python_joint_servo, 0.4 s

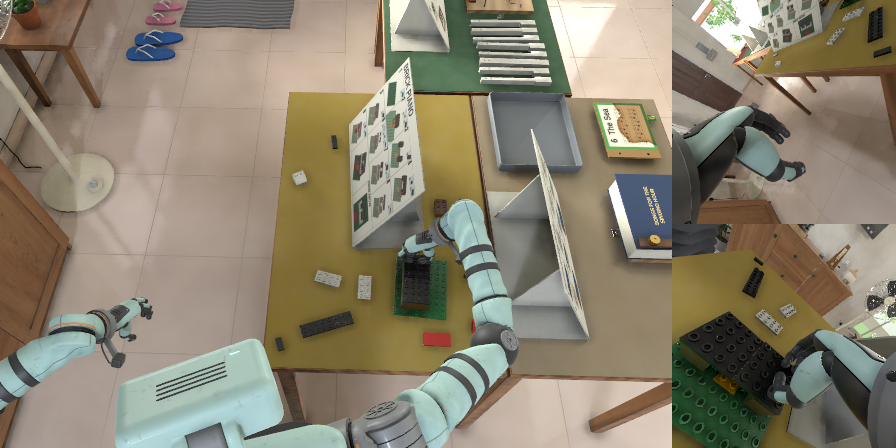R joints 38 65 -13 68 133 -108 -36, 501 -441 836, -10 -2 -99, 33 94 -6, 4, tips 15 27 89, 15 50 90, 5 36 61. L joints 52 80 -41 132 86 -69 52, 447 201 917, 0 0 -100, -82 57 0, 39, tips 12 -13 104, 18 -65 105, 3 -65 105. Torso joints 196. Base. Camera -40 -119 2014, 50 -11 -86, -22 -98 0
right.servo_j([0.666, 1.131, -0.235, 1.191, 2.325, -1.883, -0.637])
right.gripper.move(0.004)
right.move_thumb(0.015, 0.027, 0.089)
right.move_index(0.015, 0.050, 0.090)
right.move_middle(0.005, 0.036, 0.061)
left.servo_j([0.913, 1.397, -0.709, 2.301, 1.505, -1.212, 0.903])
left.gripper.move(0.039)
left.move_thumb(0.012, -0.013, 0.104)
left.move_index(0.018, -0.065, 0.105)
left.move_middle(0.003, -0.065, 0.105)
torso.move(0.196)
base.move(0.000, 0.000, 0.000)

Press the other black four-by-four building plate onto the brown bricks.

right.servo_j([0.664, 1.091, -0.239, 1.147, 2.284, -1.864, -0.683])
right.gripper.move(0.011)
right.move_thumb(0.015, 0.024, 0.090)
right.move_index(0.014, 0.057, 0.092)
right.move_middle(0.005, 0.037, 0.062)
left.servo_j([0.921, 1.387, -0.715, 2.291, 1.508, -1.219, 0.902])
left.move_thumb(0.013, -0.013, 0.104)
left.move_middle(0.003, -0.066, 0.105)
